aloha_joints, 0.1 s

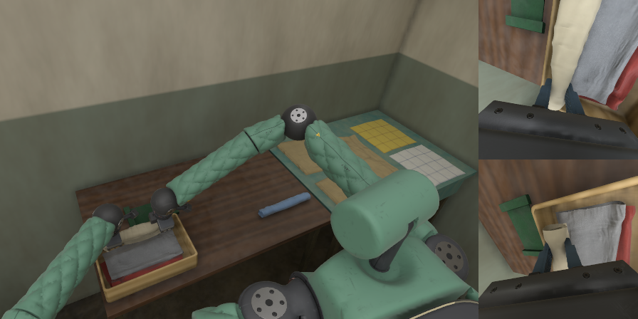R joints 112 -16 -115 90 -92 62 9, 636 401 91, 38 5 -92, -91 -14 -38, 25. L joints 86 93 -92 124 71 -69 -47, 610 575 92, 36 6 -93, -92 -13 -37, 26. Torso joints 592. Camera -224 486 1073, 72 -32 -62, -35 -93 7
[1.492, 1.615, -1.598, 2.165, 1.240, -1.200, -0.813, 0.23, 1.954, -0.274, -2.007, 1.570, -1.602, 1.081, 0.151, 0.23, 0.592]

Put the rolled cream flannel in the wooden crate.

[1.472, 1.616, -1.614, 2.167, 1.198, -1.155, -0.794, 0.15, 1.914, -0.268, -2.003, 1.568, -1.648, 1.090, 0.164, 0.14, 0.591]
